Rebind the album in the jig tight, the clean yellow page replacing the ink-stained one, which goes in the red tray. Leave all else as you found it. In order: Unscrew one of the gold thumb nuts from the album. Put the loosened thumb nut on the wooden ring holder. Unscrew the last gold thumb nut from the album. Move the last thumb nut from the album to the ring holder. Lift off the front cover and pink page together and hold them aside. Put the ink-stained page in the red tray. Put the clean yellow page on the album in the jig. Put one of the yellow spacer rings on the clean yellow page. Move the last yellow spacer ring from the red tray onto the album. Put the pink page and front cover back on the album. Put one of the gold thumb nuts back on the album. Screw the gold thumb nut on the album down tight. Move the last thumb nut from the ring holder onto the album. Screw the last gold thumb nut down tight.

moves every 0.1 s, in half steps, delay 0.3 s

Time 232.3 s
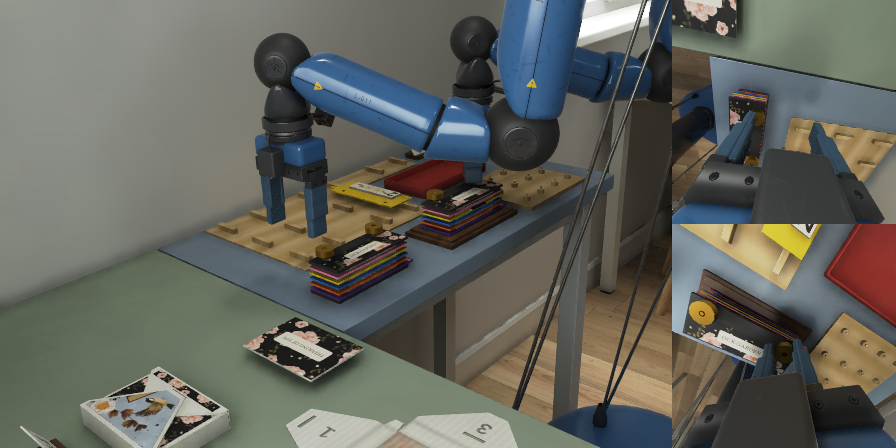C521 R552605566500600500485500599026e630564566 L480599506500600500428500570075e555564491

R500500500500392500500
R500500500500392500500
R500500500500390500500
R502500499500390500500
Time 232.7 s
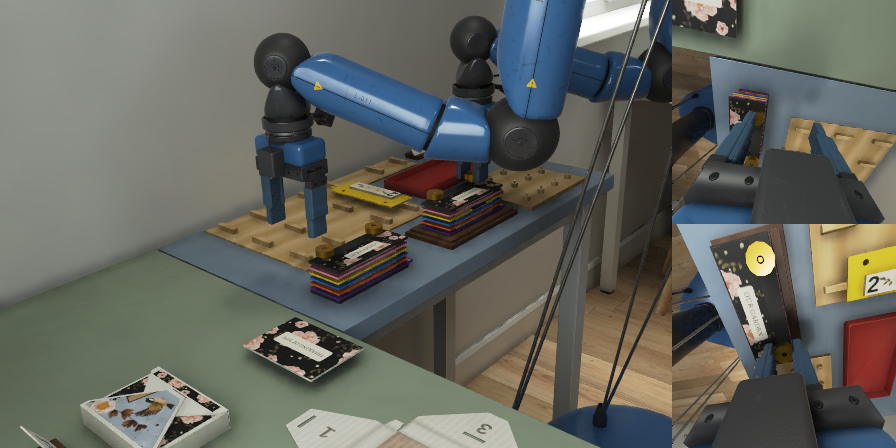C521 R552605566500600500417500555026e630564566 L480599506500600500428500570075e555564491

R502500499500392500500
R500500500500392500500
R500500500500390500500
R500500500500390500500
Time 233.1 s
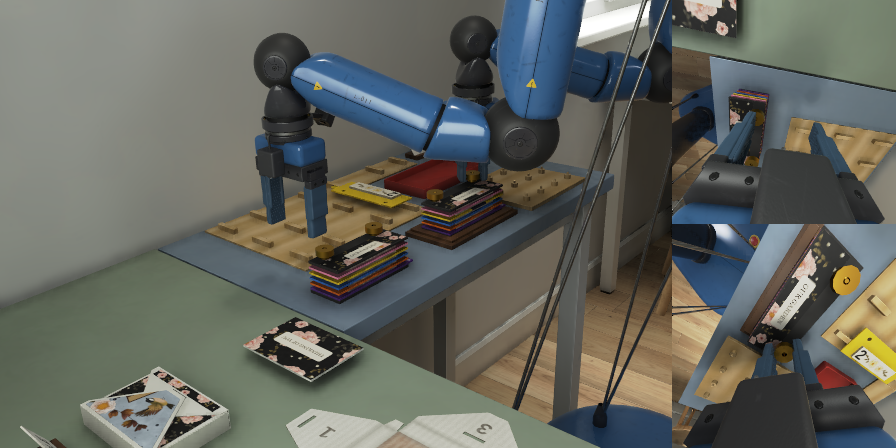C521 R552605566500600500403500475026e630564566 L480599506500600500428500570075e555564491

R502500499500390500500
R500498500500398500500
R500496500500438500500
R500492500
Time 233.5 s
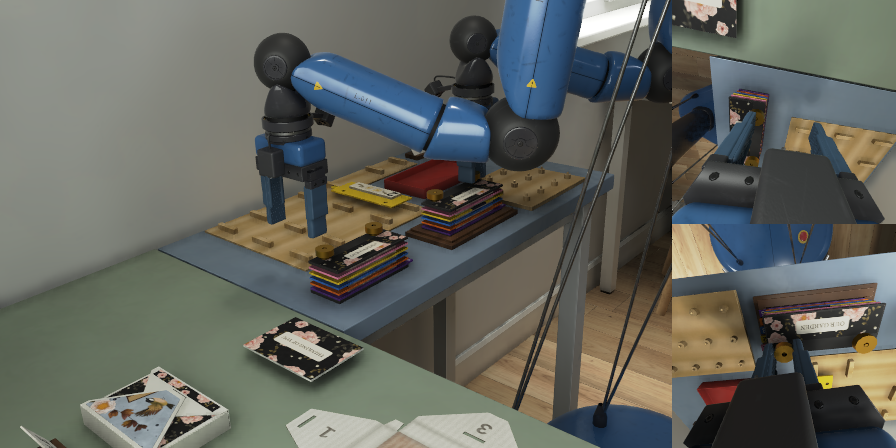C521 R552605566500600500454500411026e630564566 L480599506500600500428500570075e555564491

hold
R500496500500500500500
hold
hold
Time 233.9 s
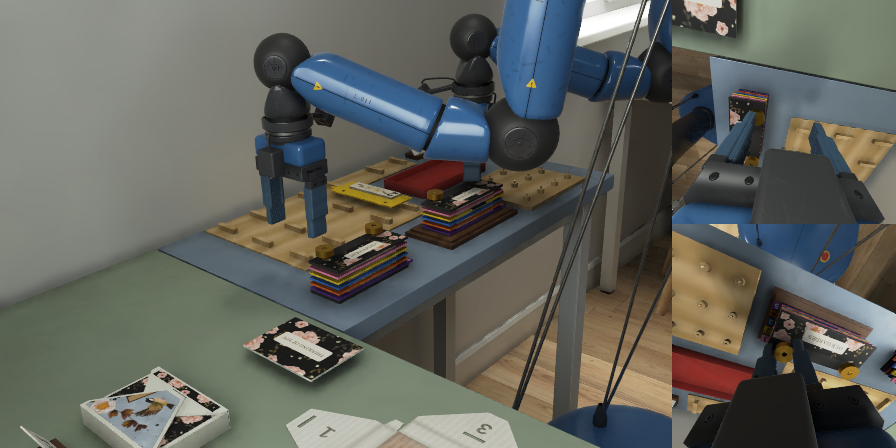C521 R552604566500600500480500402026e630564566 L480599506500600500428500570075e555564491

R500488500500516500500
R501478502500532500500
R508484507500538500500
R516496516500538500500
R533500534500538500500
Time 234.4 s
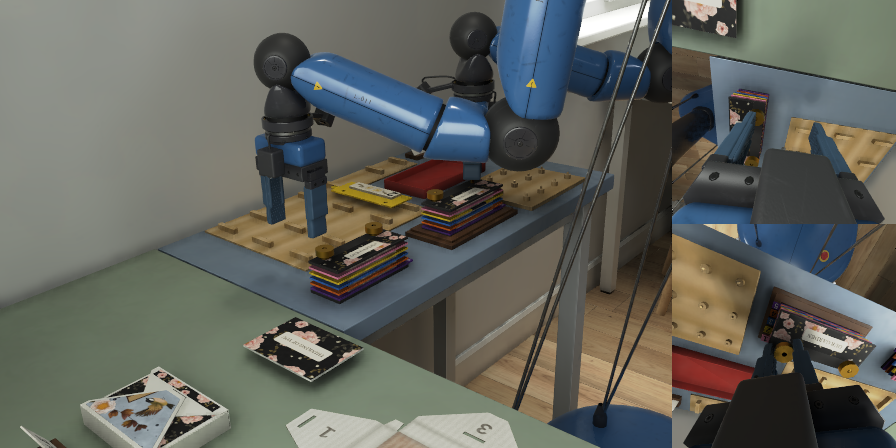C521 R552602566500600500472500404026e630564566 L480599506500600500428500570075e555564491

R547504549500538500500
R553514555500538500500
R551526552502536499500
R536534539502536499500
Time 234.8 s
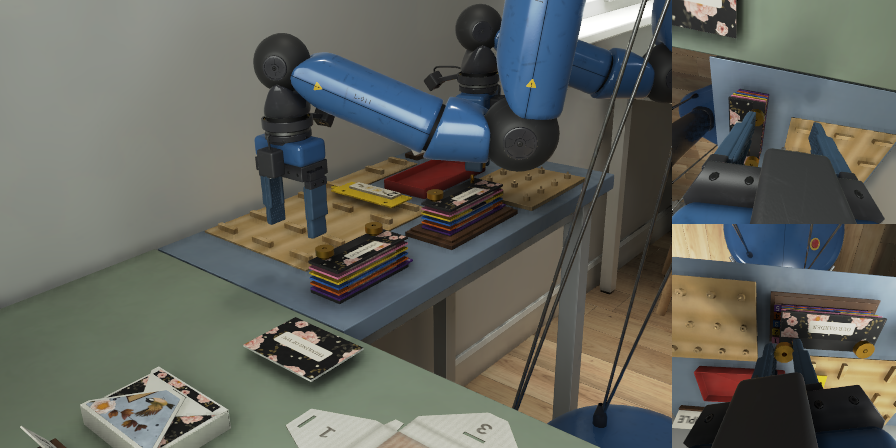C521 R558601572500600500445500416026e636565567 L480599506500600500428500570075e555564491

R521536525500538500500
R510540510500538500500
R504542502502538499500
R500532500503538501500
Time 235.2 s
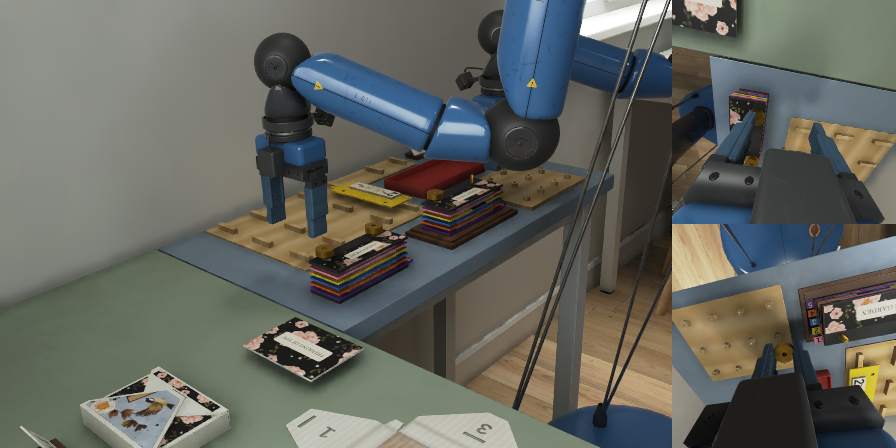C521 R567608582500600499423500436026e644565565 L480599506500600500428500570075e555564491

R500520500501534502500
R500510500500520500500
hold
hold
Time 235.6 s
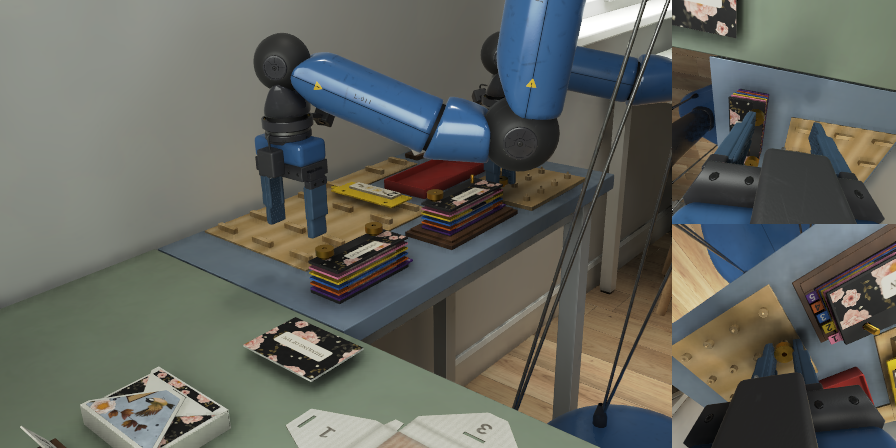C521 R568615582500600500408500461026e646564565 L480599506500600500428500570075e555564491

hold
R500498500498500501515
hold
R500500500500500500500
hold
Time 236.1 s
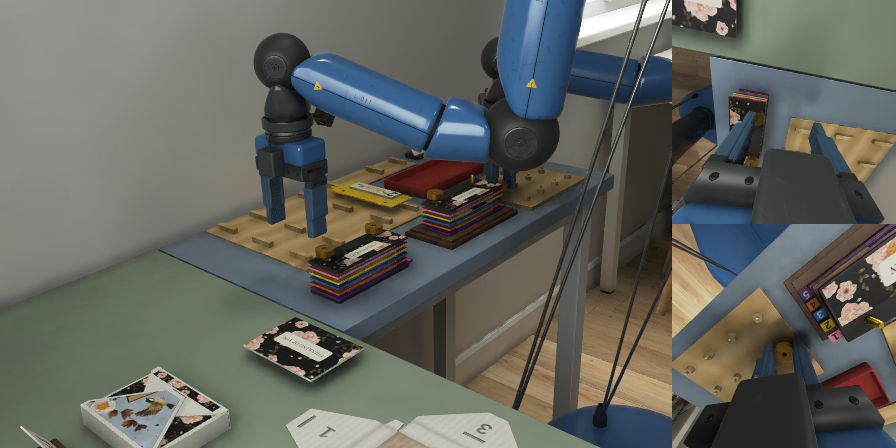C521 R568616582500600500406500466026e646564565 L480599506500600500428500570075e555564491

hold
hold
R502488499500502500500
R502470499500508500500
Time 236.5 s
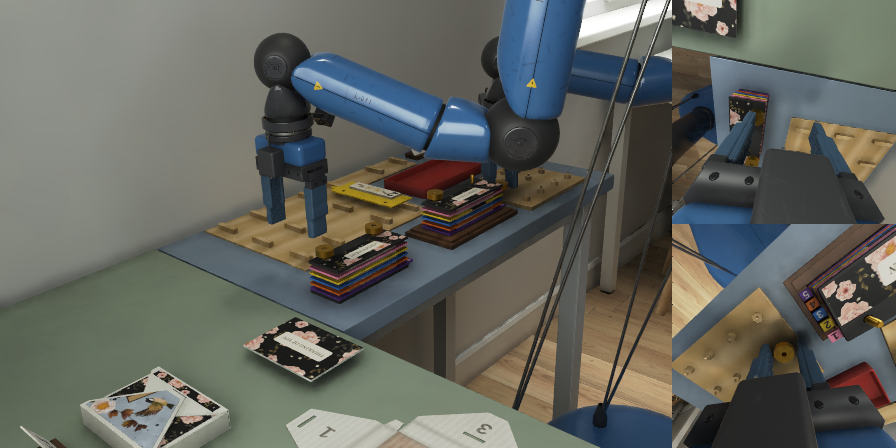C521 R568616583500600500406500466041e645564565 L480599506500600500428500570075e555564491

R495458496500516500500
R486452487500524500500
R471454470500530500500
R453462451500534500500
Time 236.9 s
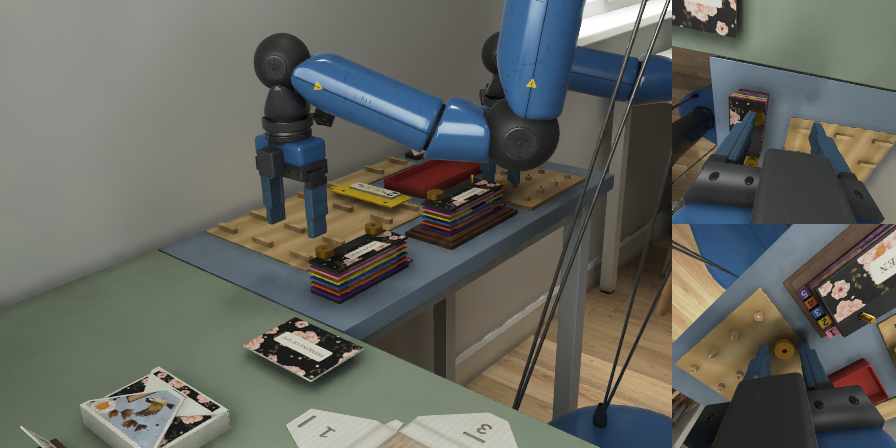C521 R568612582500600500404500470041e645564565 L480599506500600500428500570075e555564491

R441474437499536498500
R434488430499536498500
R430498427500536500500
R430500427500536500500
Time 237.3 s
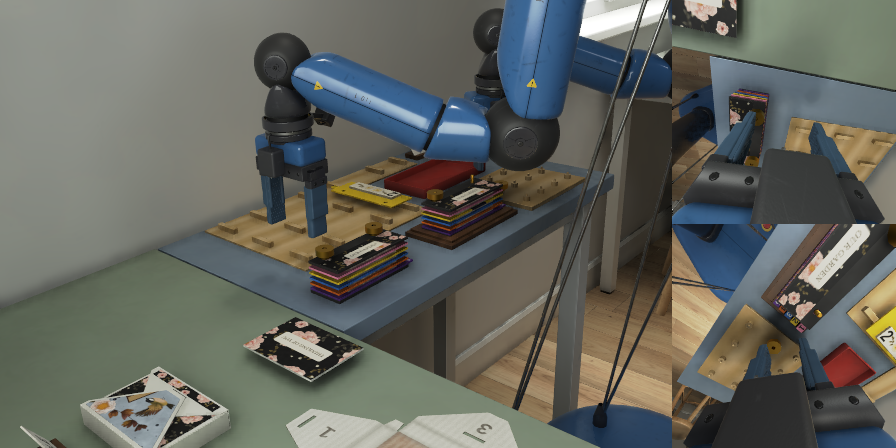C521 R560603574500600500400500494041e635565567 L480599506500600500428500570075e555564491

R434500430498538501500
R436500433498538501500
R448502447498536501500
R466504464499532503500
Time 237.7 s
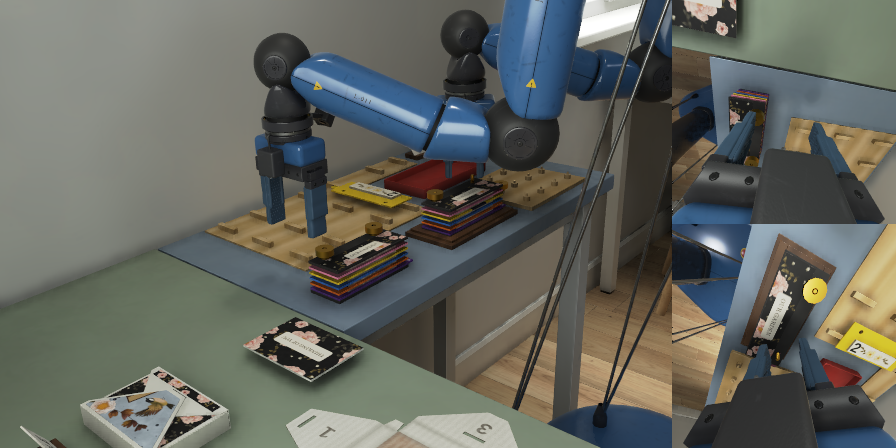C521 R545602558501600501402500522041e620562564 L480599506500600500428500570075e555564491

R482512480500526500500
R494520494500518500500
R500520500498510501500
R501510502498504501500
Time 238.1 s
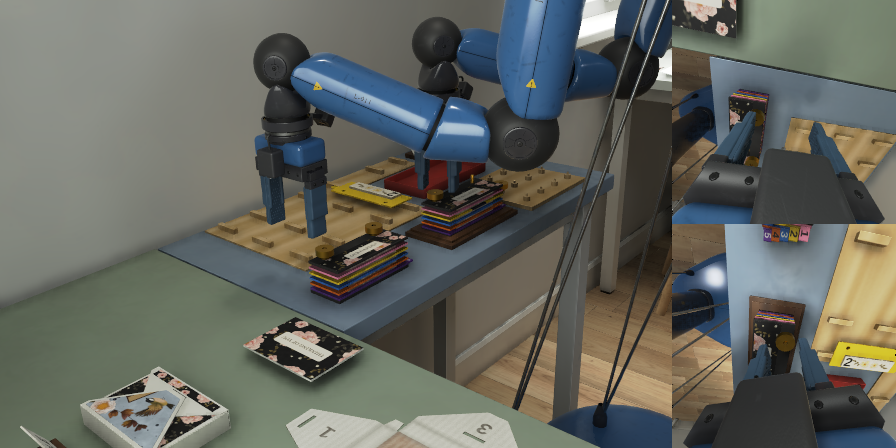C521 R535603547500600500411500546041e611560561 L480599506500600500428500570075e555564491

hold
hold
hold
R500500500500546500500
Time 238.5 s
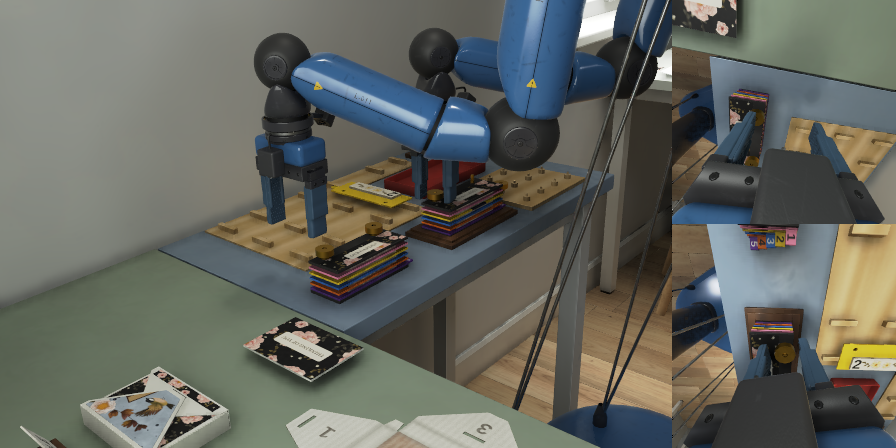C521 R534606547500600500415500552041e612560562 L480599506500600500428500570075e555564491

R500500500500594500500
R502498499500608500500
R502498499500600500500
R500500500500562500500
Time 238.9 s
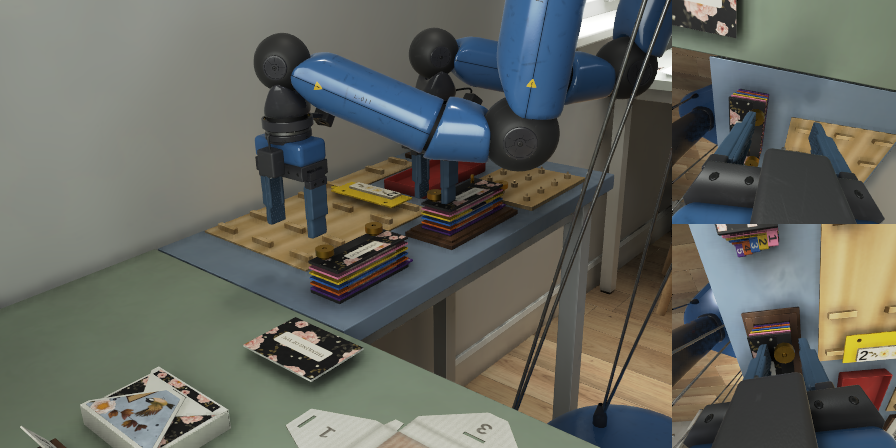C521 R534606547500600500438500579041e612560562 L480599506500600500428500570075e555564491

hold
R500500500500504500500
R500498500500500500460
hold
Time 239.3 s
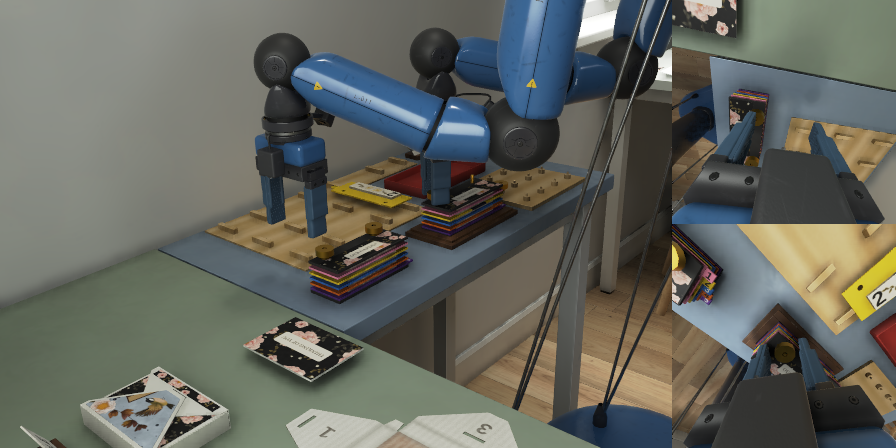C521 R534606547500600500482500598041e612560562 L480599506500600500428500570075e555564491

hold
R500500500
hold
hold
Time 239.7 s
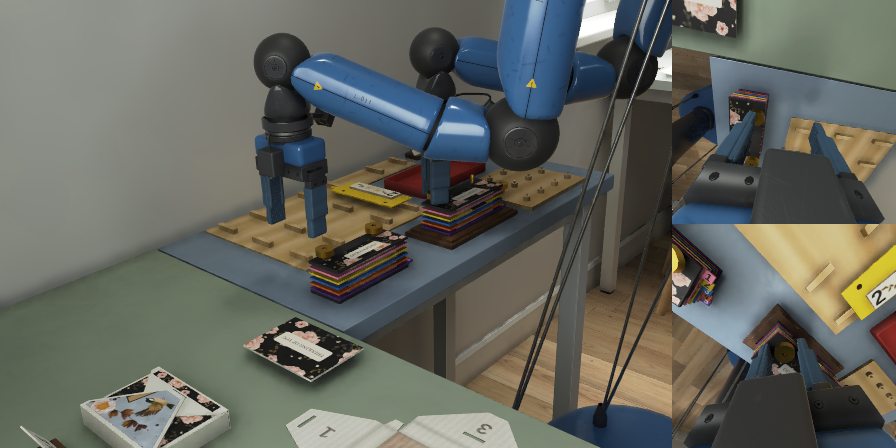C521 R534606547500600500482500598026e612560562 L480599506500600500428500570075e555564491

R500500500500492500500
R500500500500454500500
R500500500500412500500
R500500500500394500500
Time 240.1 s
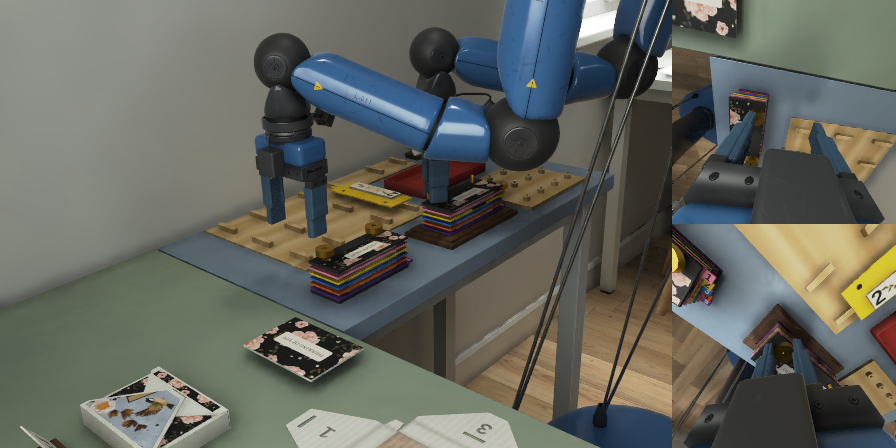C521 R534606547500600500480500598026e612560561 L480599506500600500428500570075e555564491

R500500500500392500500
R500500500500392500500
R500500500500390500500
R500500500500390500500
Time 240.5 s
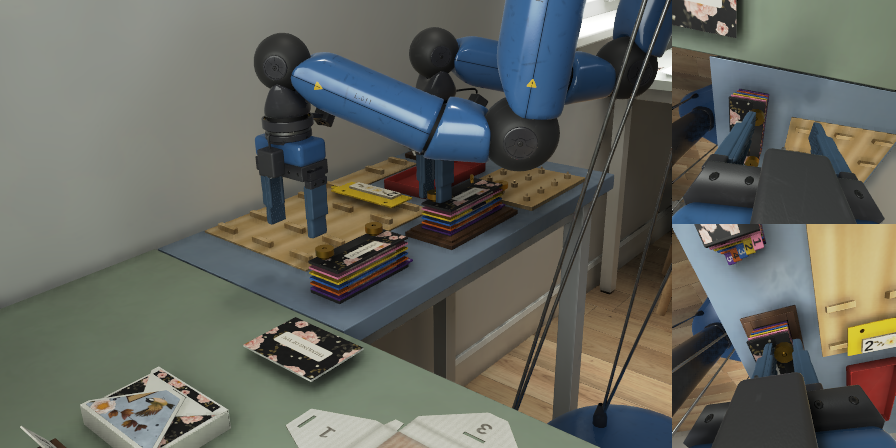C521 R534606547500600500419500558026e612560561 L480599506500600500428500570075e555564491

R500500500500390500500
R500500500500390500500
R500500500500392500500
R500500500500392500500
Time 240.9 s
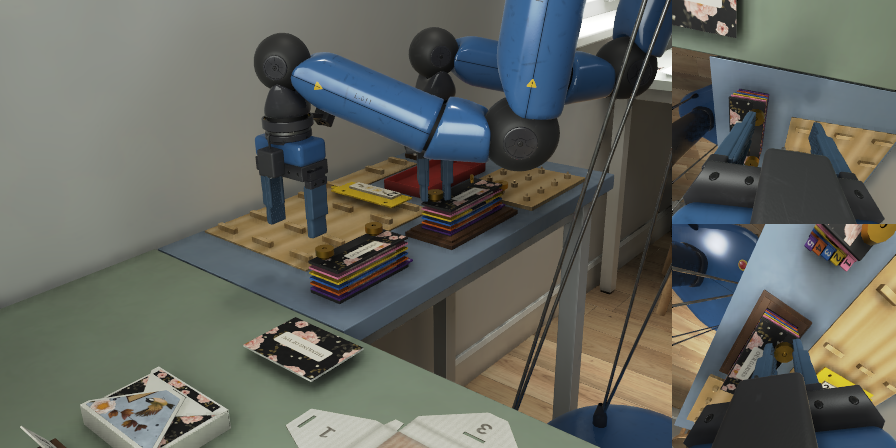C521 R534606547500600500402500478026e612560561 L480599506500600500428500570075e555564491

R500500500500390500500
R500500500500390500500
R500500500500398500510
R500500500500438500509
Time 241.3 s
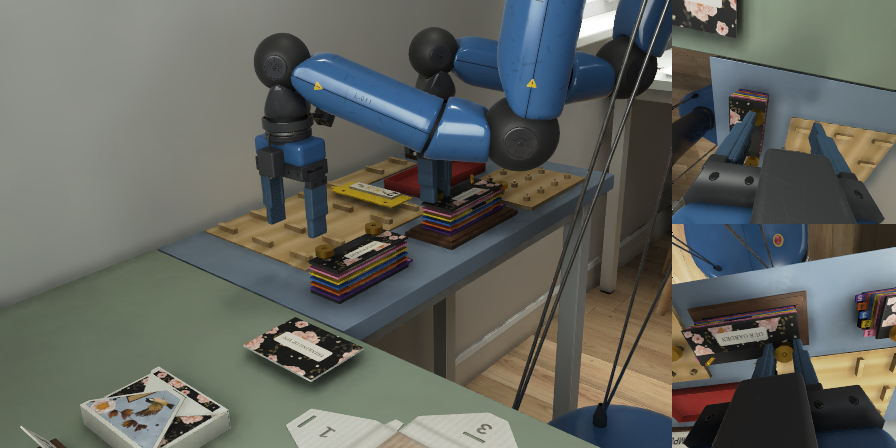C521 R534606547500600500451500413026e612560561 L480599506500600500428500570075e555564491

R500500500500480500500
hold
R500500500500500500500
hold
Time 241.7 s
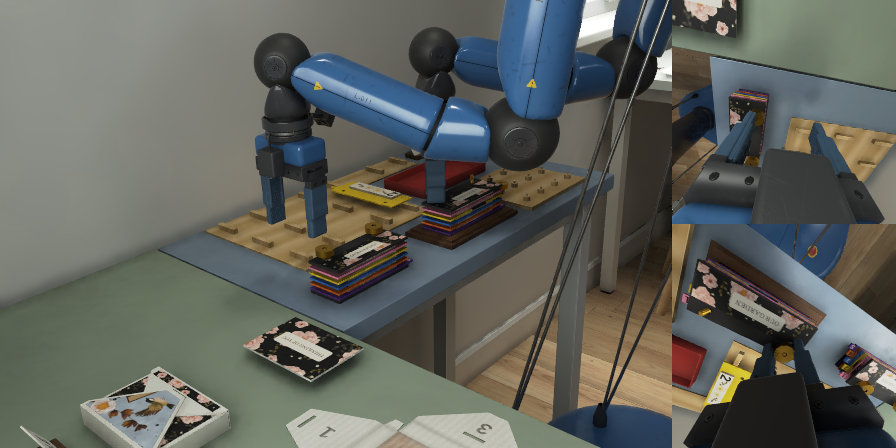C521 R534606547500600500497500400036e612560561 L480599506500600500428500570075e555564491

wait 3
R500500500500546500500
R500500500500594500500
R500498500500608500500
R502498499500608500500
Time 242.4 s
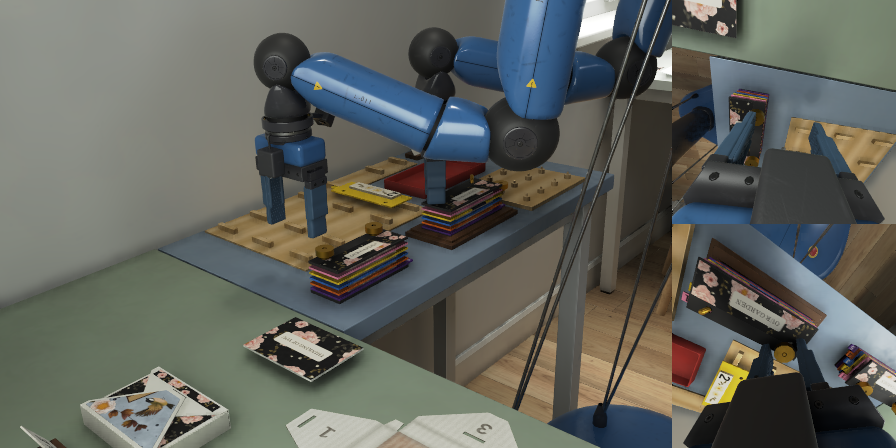C521 R534606547500600500483500401035e612560561 L480599506500600500428500570075e555564491

R502500499500608500500
R501500502500608500500
R500500500500610500500
R500500500500610500500
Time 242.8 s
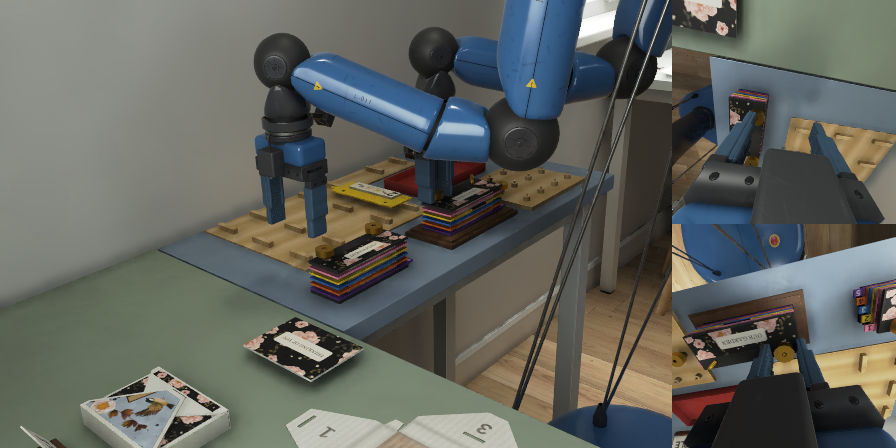C521 R534606547500600500416500446035e612560561 L480599506500600500428500570075e555564491

R500500500500608500500
R500498500500608500500
R500498500500608500500
R500500500500610500500
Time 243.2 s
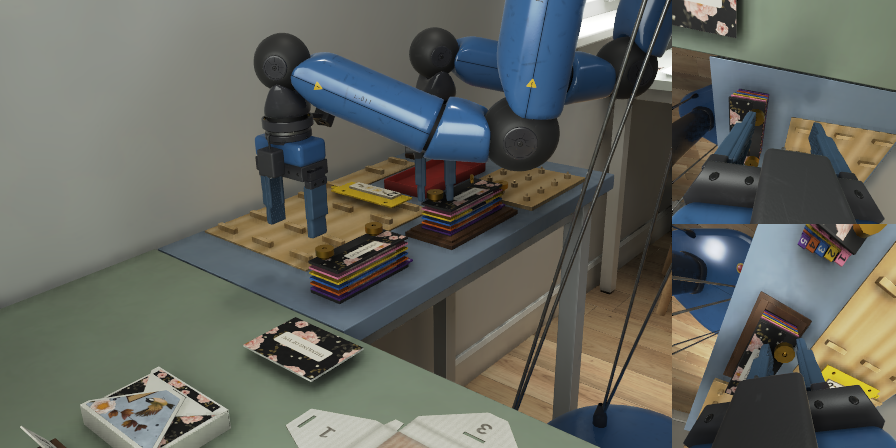C521 R534606547500600500404500527035e612560562 L480599506500600500428500570075e555564491

R500500500500610500500
R500500500500608500500
R500500500500608500500
R500500500500610500500
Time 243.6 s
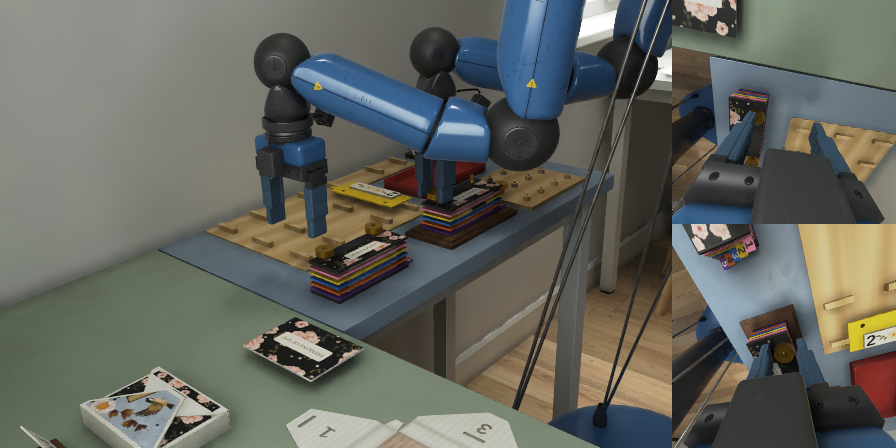C521 R534606547500600500456500590035e612560562 L480599506500600500428500570075e555564491

R502498499500610500500
R502498499500608500500
R500500500498608501500
R500500500498610501500
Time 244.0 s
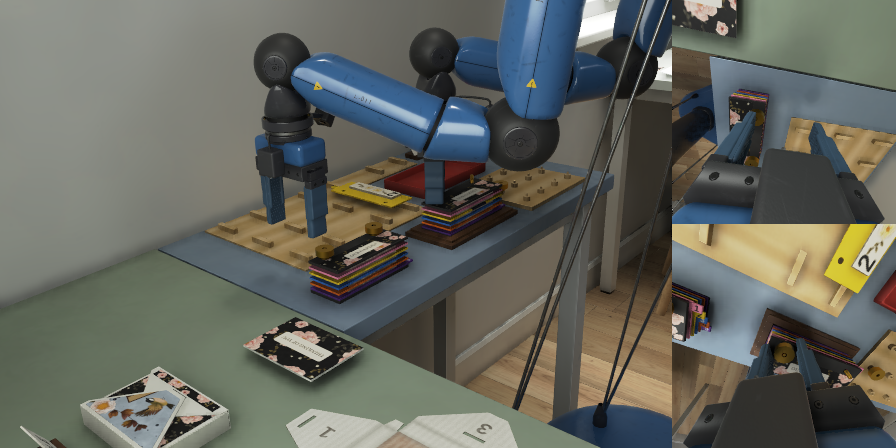C521 R534606547500600500537500593035e612560561 L480599506500600500428500570075e555564491

R501500502500610500500
R500500500500608500500
R500500500500608500500
R500498500500608500500
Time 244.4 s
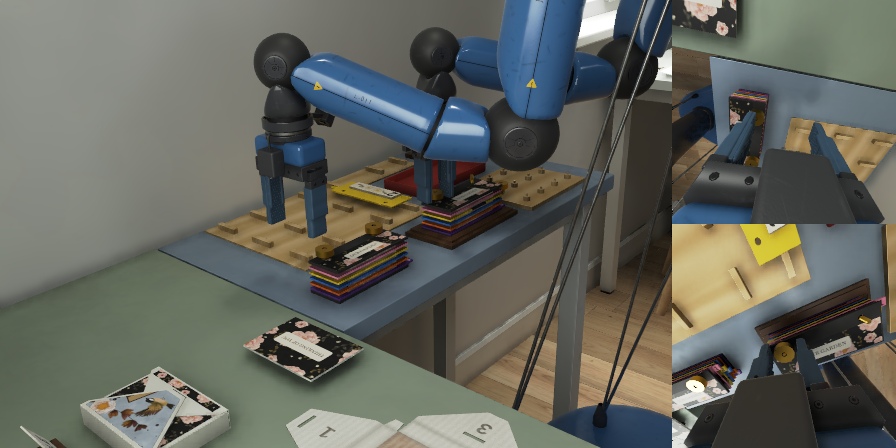C521 R534606547500600500594500535035e612560561 L480599506500600500428500570075e555564491

R500498500500610500500
R500500500500610500500
R500500500500608500500
R500500500500600500500
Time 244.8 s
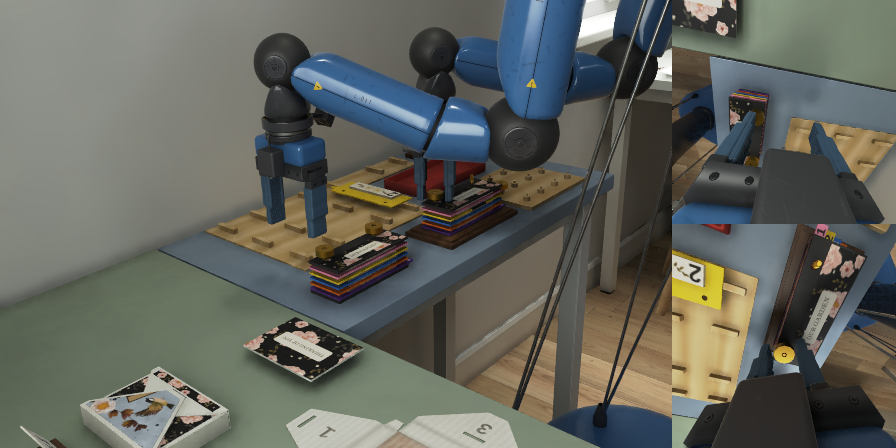C521 R534606547500600500589500454035e612560561 L480599506500600500428500570075e555564491

R500500500500562500500
R500500500500522500500
hold
R502500499500498500466
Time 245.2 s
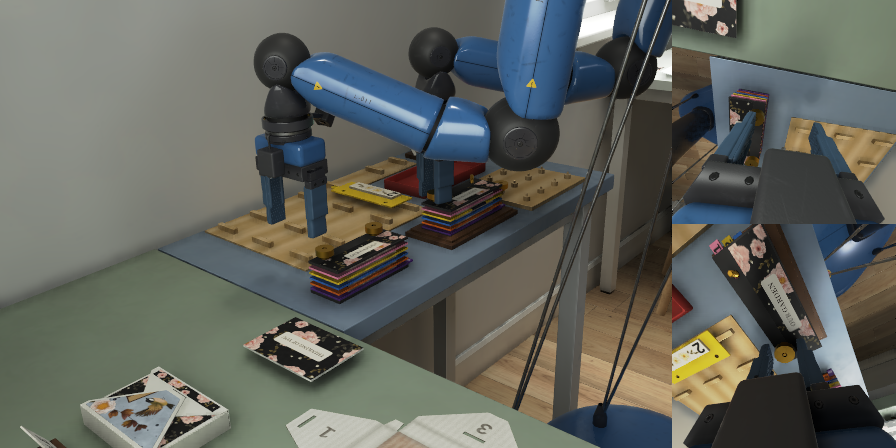C521 R534606547500600500540500408035e612560561 L480599506500600500428500570075e555564491

hold
R500498500
hold
hold
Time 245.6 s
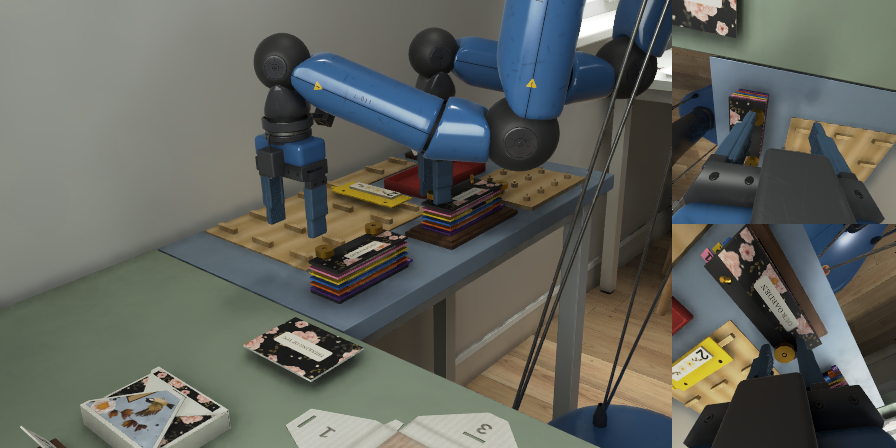C521 R534606547500600500539500408026e612560561 L480599506500600500428500570075e555564491

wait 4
R500496500
hold
hold
hold
R502498499500454500500
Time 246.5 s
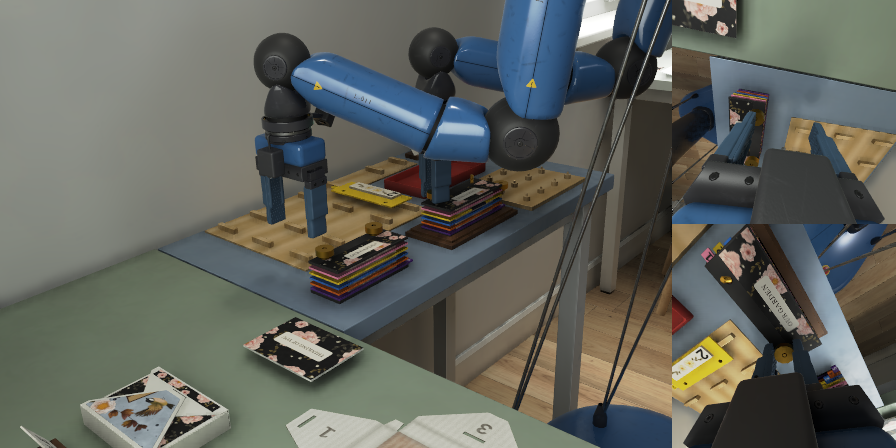C521 R534606547500600500539500408025e612560561 L480599506500600500428500570075e555564491

R502498499500408500500
R500498500500394500500
R500498500500392500500
R500498500500390500500
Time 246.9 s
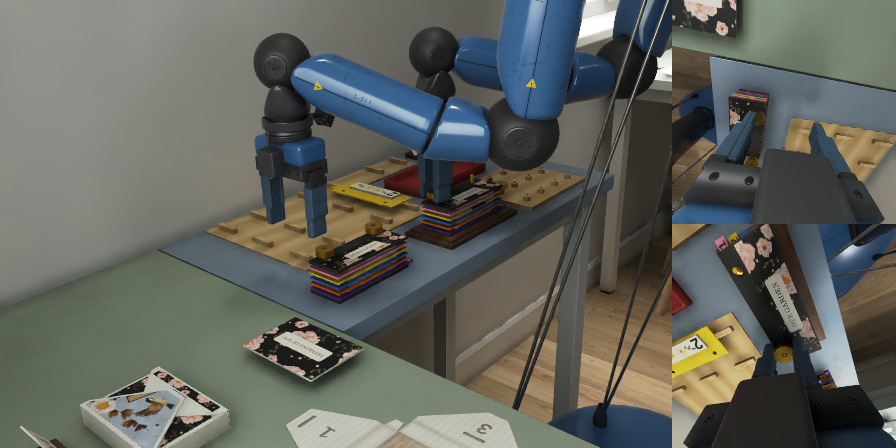C521 R534606547500600500568500426025e612560561 L480599506500600500428500570075e555564491

R500498500500390500500
R500498500500392500500
R502498499500392500500
R502498499500390500500
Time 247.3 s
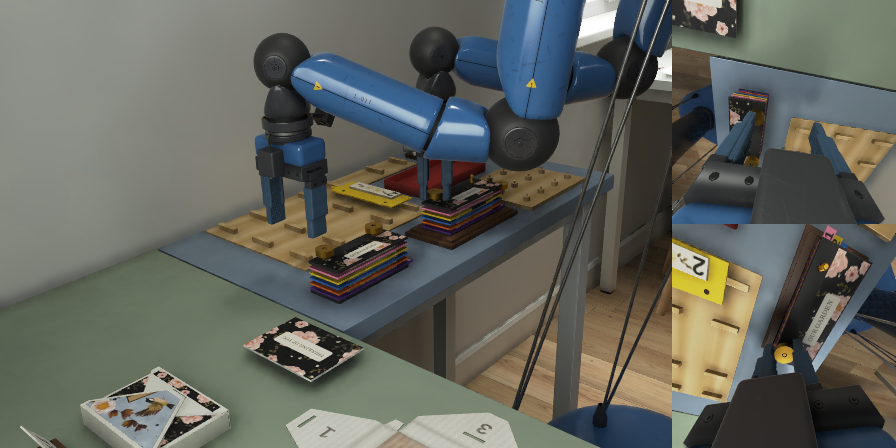C521 R534606547500600500600500501025e612560561 L480599506500600500428500570075e555564491

R502498499501390497500
R503498501501390497500
R500498500500390500500
R500498500500392500500
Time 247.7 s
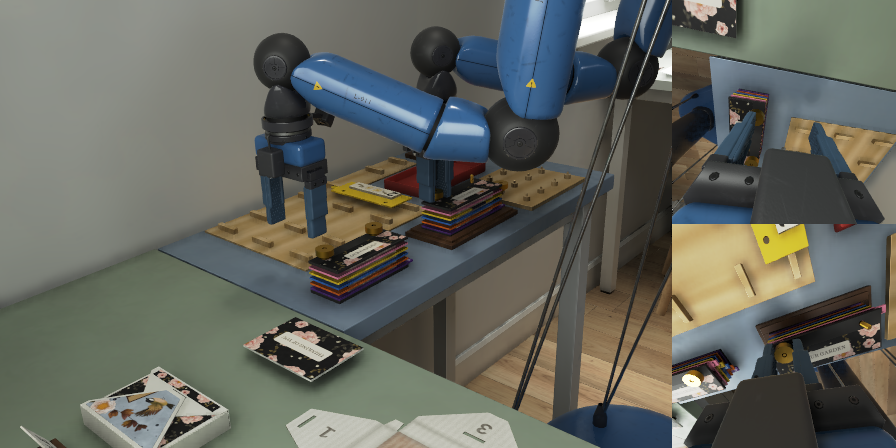C521 R534606547500600500566500575025e612560561 L480599506500600500428500570075e555564491

R500498500500392500500
R500498500500392500500
R500498500500390500500
R500498500500390500500
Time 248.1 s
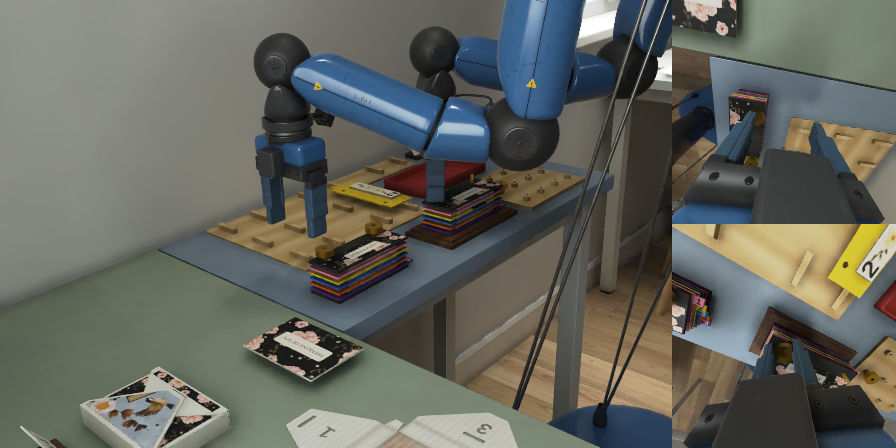C521 R534606547500600500489500599025e612560562 L480599506500600500428500570075e555564491

R500498500500392500500
R500498500500392500500
R500498500500390500500
R500498500500390500500
